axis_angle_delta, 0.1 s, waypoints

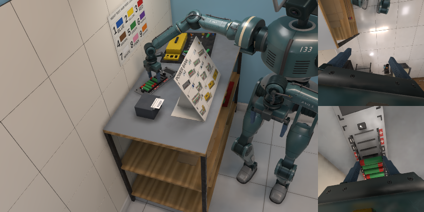R 255 -715 45, 0 -1 -100, 2 100 -1, 64. L 411 67 223, 0 0 -100, 0 100 0, 110. Base. Camera 1157 290 1044, -49 -55 -68, -66 74 -13

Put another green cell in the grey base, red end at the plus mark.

right position: 0.0 0.0 -0.2; gripper: 5.8
left position: 0.0 0.0 0.0
base: 0.0 0.0 0.0
